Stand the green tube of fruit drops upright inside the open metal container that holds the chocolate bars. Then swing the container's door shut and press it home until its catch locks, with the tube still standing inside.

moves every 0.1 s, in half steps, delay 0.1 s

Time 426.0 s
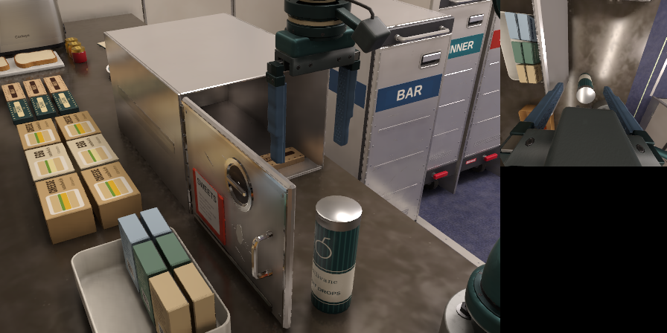C531 R517578388500600500589500546080

hold
R495502507501500504500
R489504521507502509500
R477510549515504522500
R460516579523506536500
R445520609533508549500
R436522632542510559500
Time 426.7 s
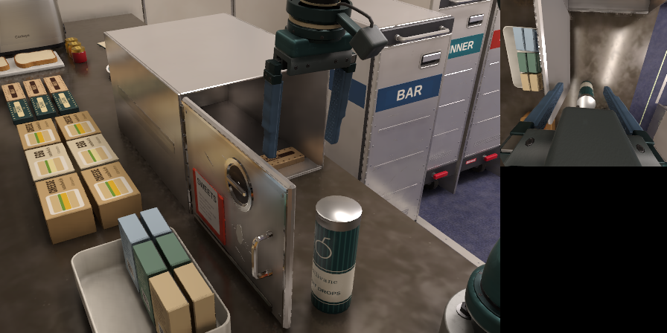C531 R513579394490599506589506545080

R435520638549510564500
R438516630551508566500
R449510614553504563500
R462506595556502557500
R479500576559496549500
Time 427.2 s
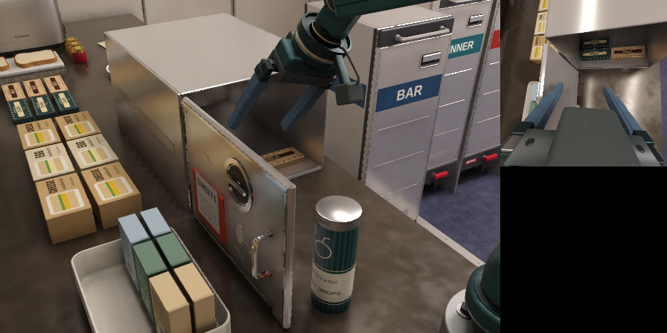C531 R501584419452580535584530546080

R491494549563484540500
R503488523562468530500
R507484493558452519500
R508484463549438509500
R508488434540430502500
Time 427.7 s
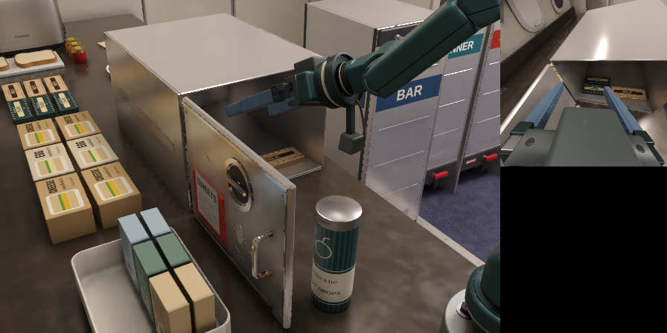C531 R499583429428545553568527568080

R515492415531424497500
R523494402525422494500
R532498394519420493500
R546502381516418490500
R557506373514416486500
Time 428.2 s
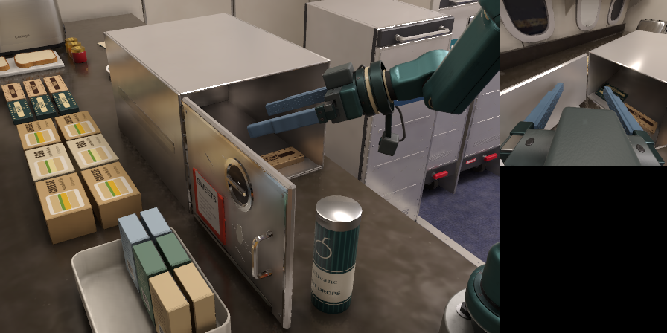C531 R502581414409537521525507597080

R572512369513414482500
R582518371511414477500
R586522383510420475500
R583522401509430477500
R567518427507446481500
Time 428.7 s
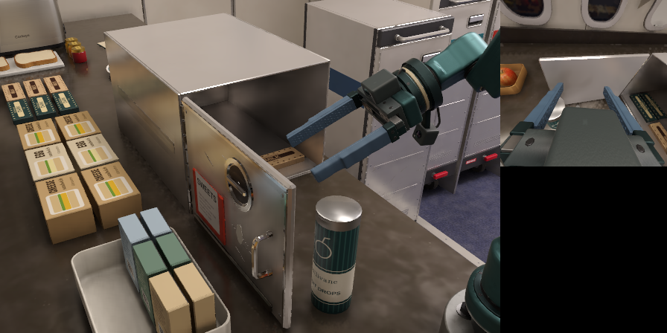C531 R516583389416547473469499595080

R550514451504462484500
R528508474503478490500
hold
hold
R500500498500498500500
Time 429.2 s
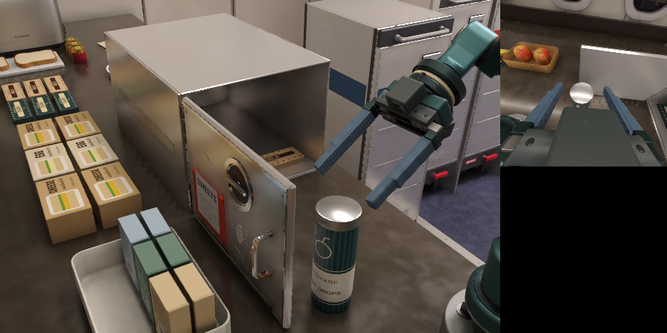C531 R526585379430556455446500584080

R500500500
hold
R496506499497498504500
R493516495493498509500
R487536490487496518500
R484558487482498528500
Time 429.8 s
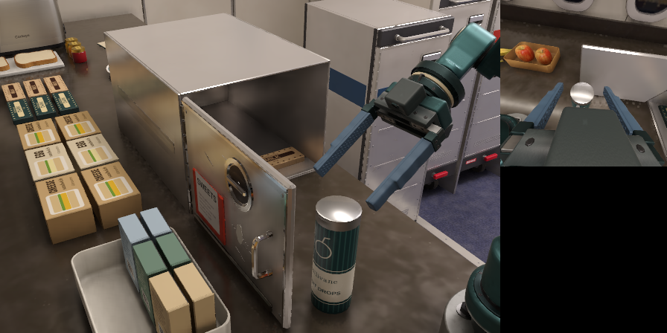C531 R526586378430554453444500583080

R483580489481500530500
R487596492484502526500
R491598493491504517500
R493590493
R493570491
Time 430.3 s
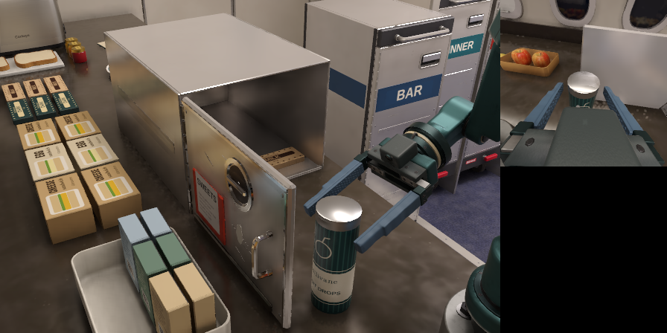C531 R523601376422535447444500583080

R495548493500500498500
R497528495
hold
hold
hold
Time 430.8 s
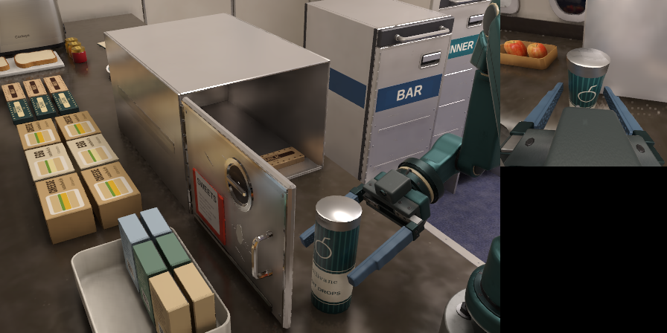C531 R522611375422534448445500583080

R500500500500500500471
hold
hold
R500500500500500500496
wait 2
R498494502
R497488506500504500500
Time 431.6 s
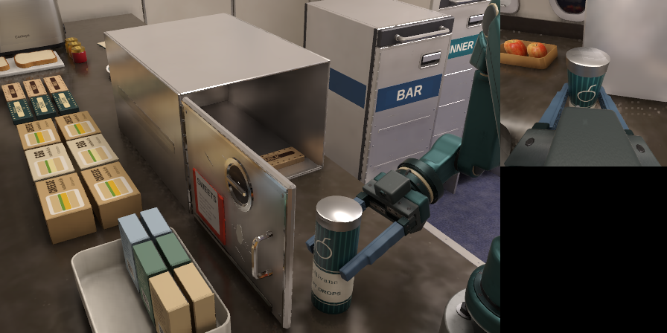C531 R522611375422534448445500583054

R489478521500512500500
R477472543500524500500
R462470577500542500500
R451472610500558500500
R449478636500572502500
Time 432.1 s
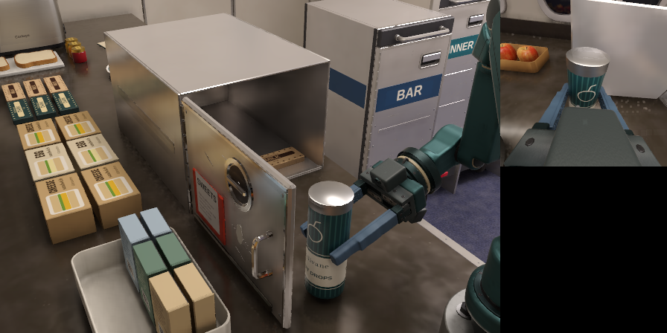C531 R519608381417535457454500589054

R453486655500582502500
R465492665500588500500
R477498666500590500500
R494500663500590498500
R509500655502590500500
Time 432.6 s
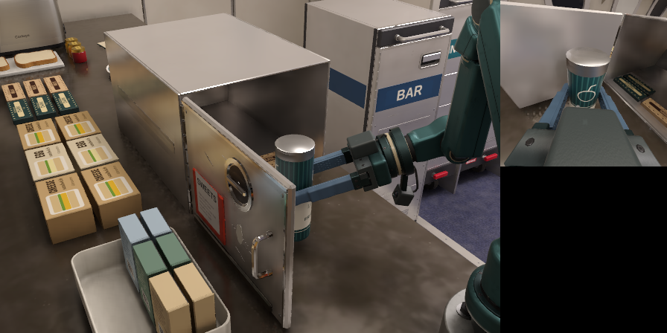C531 R510605411406534505506500600054

R527498646502592498500
R541498633502592498500
R548498614500586498500
R549498592500576500500
R543500565500558502500
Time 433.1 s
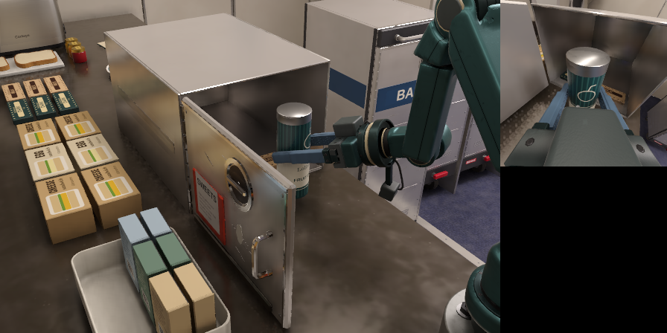C531 R514604439427534559563499578054

R532500541500542502500
R519500521
R509500509500512500500
hold
R500500500
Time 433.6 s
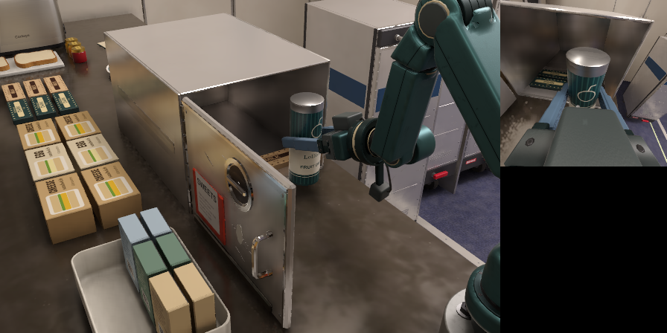C531 R520604448446534577582500557054

hold
hold
R495500507
R489500517
R477500535
R466500550
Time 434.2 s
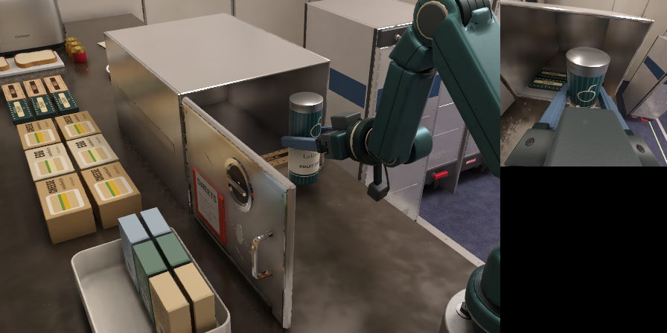C531 R519604449447534578583500556054

R453500568
R446498579
R441498586
R438498590
R438500590
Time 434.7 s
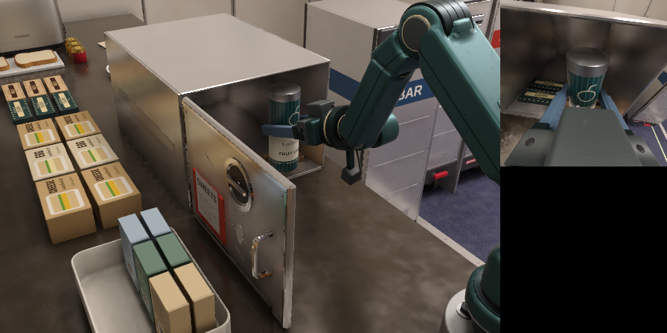C531 R510605462447534578583500556054

R441500586
R448506575
R459510561
R472518540
R482524526
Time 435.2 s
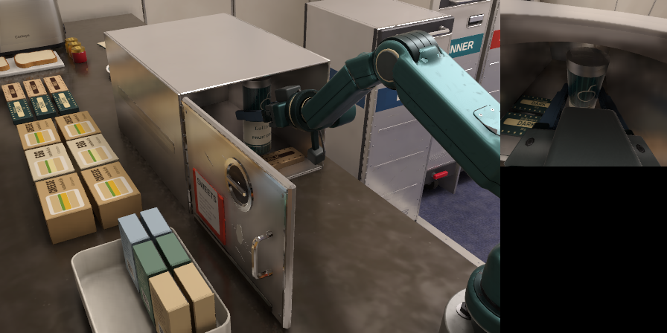C531 R499605479447534578583500556054

R492526513
R497524506
R500516502
R500510500
hold
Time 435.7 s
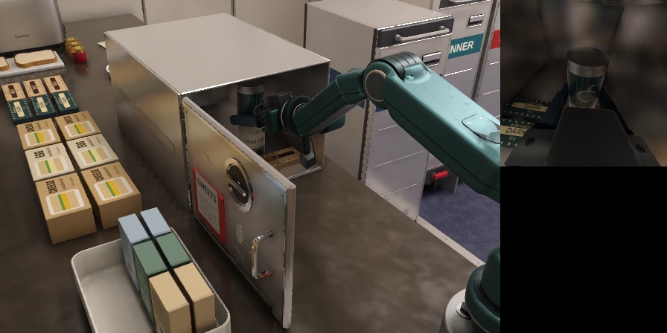C531 R497610482447534578583500556054

hold
hold
R500502500500500500525
hold
hold
hold
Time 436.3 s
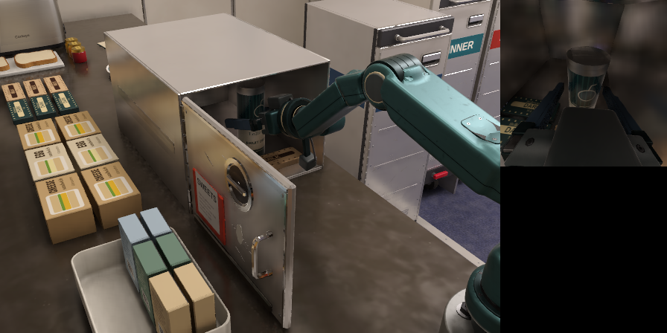C531 R497611482447534578583500556079

R503500494
R508498487
R519496470
R531494452
R544492436
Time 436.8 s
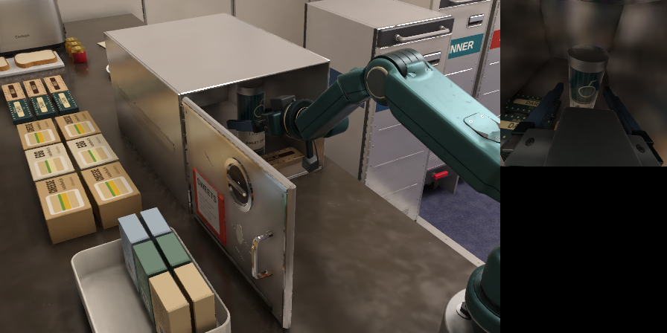C531 R498610480447534578583500556079

R552492425
R549492430
R539494443
R526494463
hold
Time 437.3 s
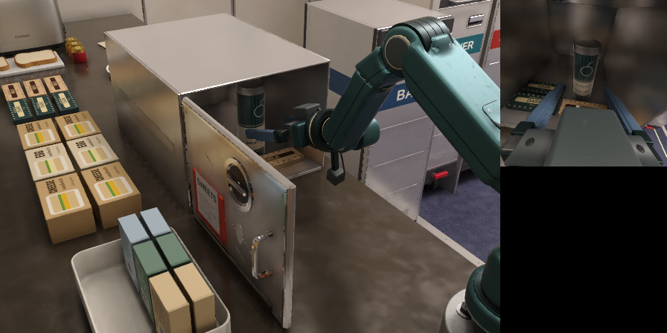C531 R507609466447534578583500556079

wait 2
R500500500
hold
R498500498498500500490
R491494493494498497500
R480486483491494495464
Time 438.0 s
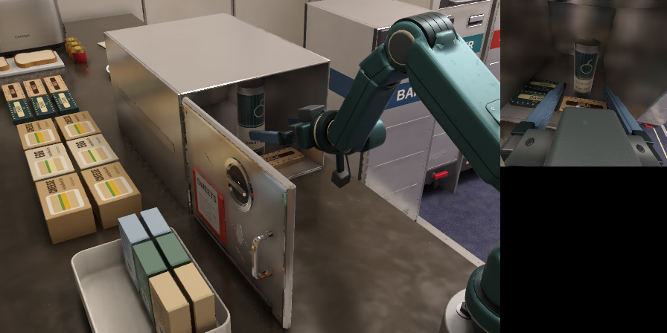C531 R508608465447534578583500556076

R465472464481490489500
R452456442474484486470
R442438416464480481500
R439424396461478476488
R445412381462474472500
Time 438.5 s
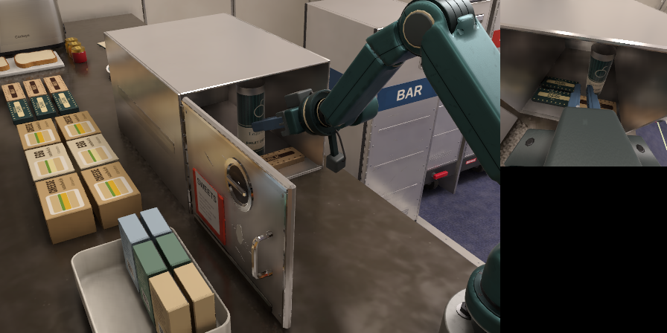C531 R503604459445545570579501561011

R455408370466472471500
R465404365475468466500
R476404361483466463500
R486408360492460460500
R493414359496454459500
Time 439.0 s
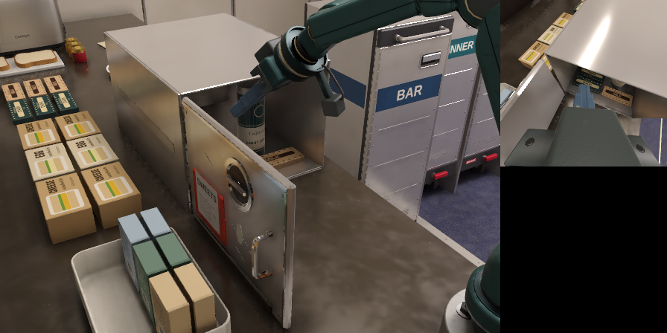C531 R493584432447572545565501576000

R493428355496448461500
R490444349493444463500
R487470342487444464500
R488494336481446465500
R496524340475454464500
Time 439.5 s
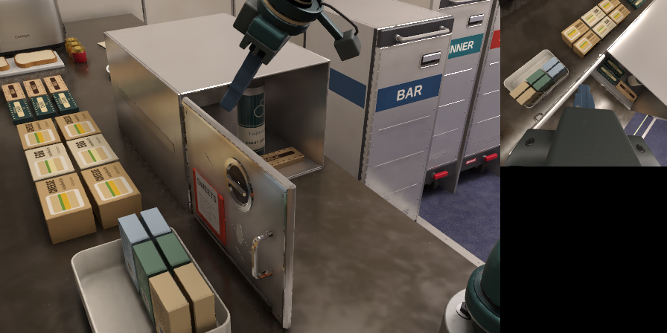C531 R491570406455585528539490592000

R505546345471460461500
R516558367471470461500
R524560390473478464500
R524550423480488471500
R520536450487494480500
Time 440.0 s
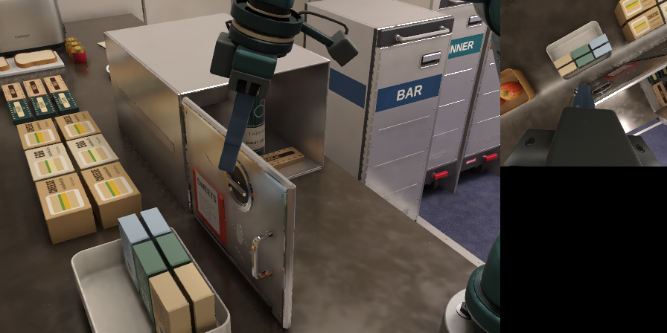C531 R492577374476597501508502600000

R512520475
R506510489497498493500
hold
hold
R500500500498500500500
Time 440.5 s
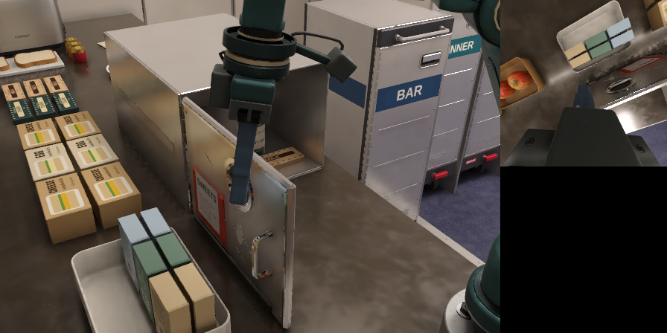C531 R495582367486599494506506600000

hold
hold
hold
R505500505
R513500508500502500500
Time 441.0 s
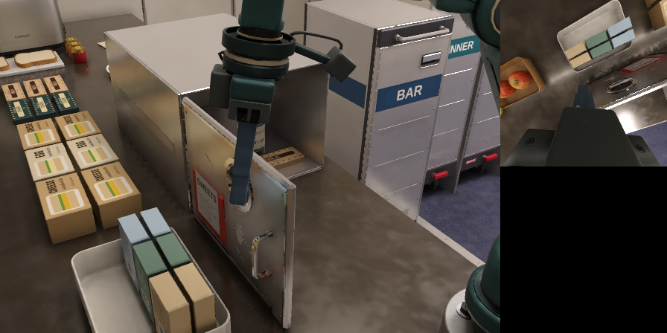C531 R495582367486599494506507600000

R524500514500506500500
R536500519502510500500
R548500527502514500500
R557500535502516500500
R570500545502522498500
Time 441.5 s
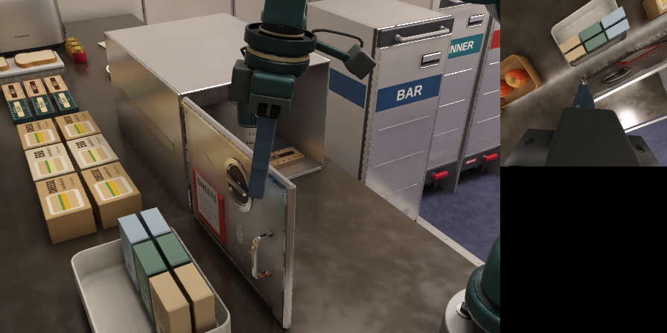C531 R501582371485599495511507599000

R581500556504530499500
R592500574505540497500
R596500589507550497500
R594500603506558499500
R589500610508562499500
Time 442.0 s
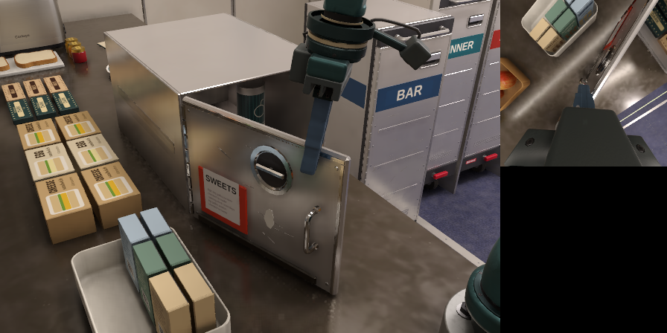C531 R518582385485599501535504593000

R577500619512564504500
R566500625515562508500
R553500633520558515500
R542500638524552518500
R530500640528544518500
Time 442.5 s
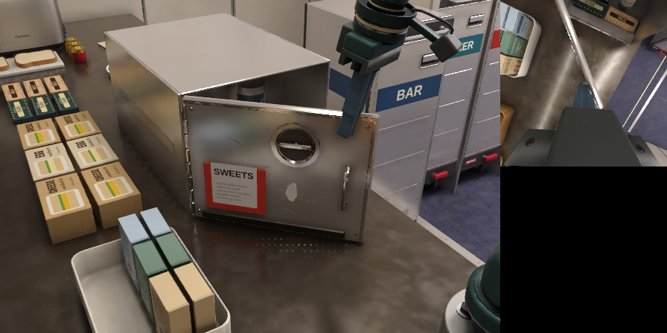C531 R532582409483597516570501571000

R518500640528538518500
R504500634526530518500
R494500624524522516500
R485498611522516513500
R481498598521512511500
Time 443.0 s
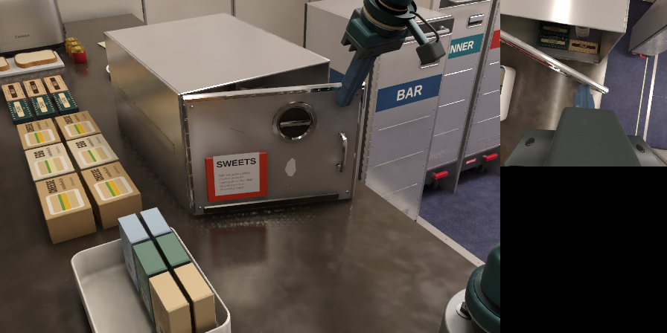C531 R534582435477590536585501553000

R479498584519508509500
R479500570517504509500
R480500556513502506500
R481500546511502506500
R483500536
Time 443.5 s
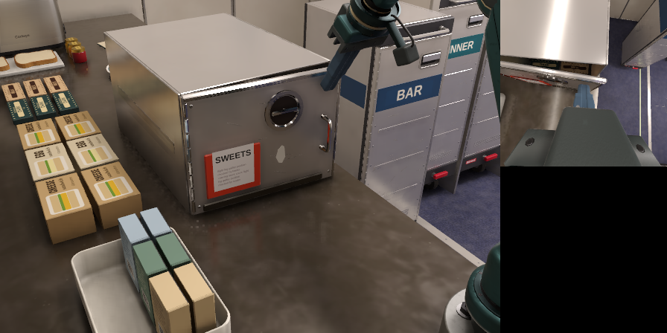C531 R530582450474584547587500549000

R486500528508502503500
R489500521504500503500
R492498515504500503500
hold
hold
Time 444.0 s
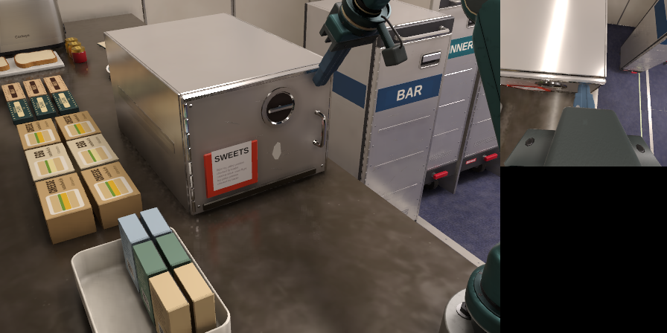C531 R528582455473583549587500549000

R497498506
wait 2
R503494496
R508490485
R522480463
R533472440
R541468427
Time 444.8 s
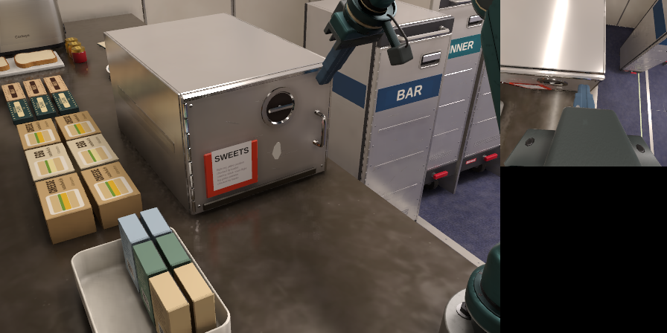C531 R530580452472582550587500549000

R542468423500500500540
R536476435498500500540
R527484452498500500540
R516492472498500500540
R508496487500500500540
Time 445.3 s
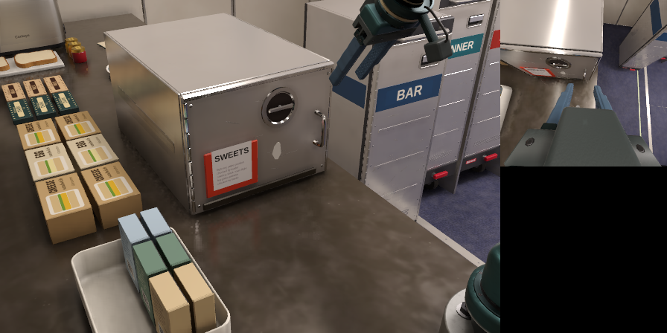C531 R537575439472582550587500549055

hold
R500500500
hold
hold
hold
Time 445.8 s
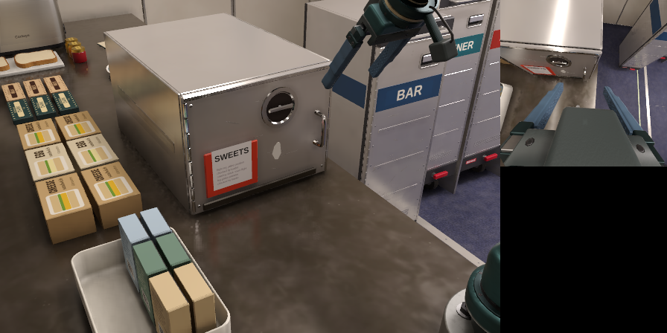C531 R538574438472582550587500549080

hold
hold
hold
hold
hold
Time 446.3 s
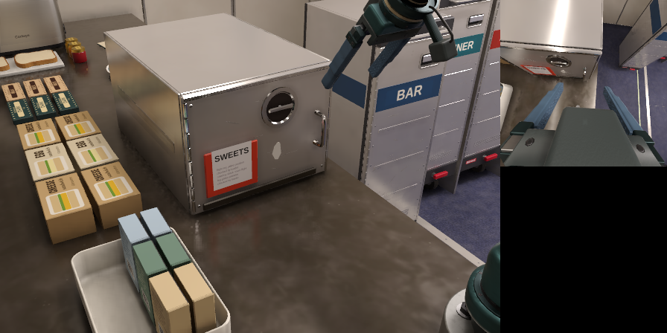C531 R537574438472582550587500549080

done
